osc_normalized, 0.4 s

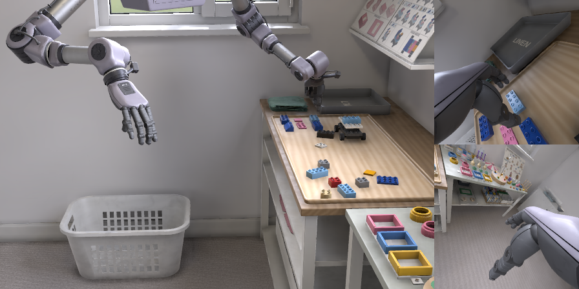R 397 -406 254, 0 0 -100, 100 0 0, 96, tips 15 -12 123, 26 105 124, 5 106 125, -16 106 122, -40 102 103. L 182 614 83, 1 0 -100, 65 -76 0, 75, tips 15 -2 124, 25 -92 126, 5 -91 125, -11 -40 66, -27 -37 59. Base. Camera 1596 -1207 732, -70 63 -34, 67 74 -1

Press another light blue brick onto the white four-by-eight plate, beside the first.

[0.000, 0.000, 0.000, 0.000, 0.000, 0.000, -1.00, 0.000, 0.000, 0.000, 0.000, 0.000, 0.000, 0.000, 0.000, 0.000, 0.000, 0.000, 0.000, 0.000, 0.000, 0.000, -0.112, 0.025, -0.132, -0.008, 0.001, 0.194, -0.56, 0.000, 0.000, 0.000, 0.000, 0.000, 0.000, 0.000, 0.000, 0.000, 0.000, 0.000, 0.000, 0.000, 0.000, 0.000, 0.000, 0.000, 0.000]
